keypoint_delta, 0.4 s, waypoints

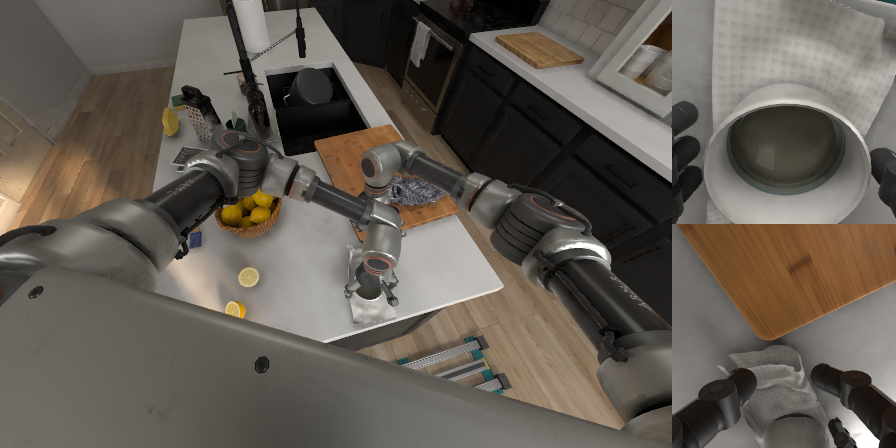R 102 639 414, -1 99 -17, 100 0 -8, 34, tips 0 -27 144, 23 101 131, 0 25 146, -23 101 131. L 94 685 244, 0 100 1, -93 0 -37, 106, tips 0 63 145, 23 -61 147, 0 -61 146, -23 -61 147. Base. Head 15 56. Camera 723, 0 83 56, 100 0 0

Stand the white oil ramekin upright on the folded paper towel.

R500500500495500500504500500t500500500i500502498m500500500r500502498 L490433500499499493504499505t500501500i500500500m500500500r500500500 B500500500
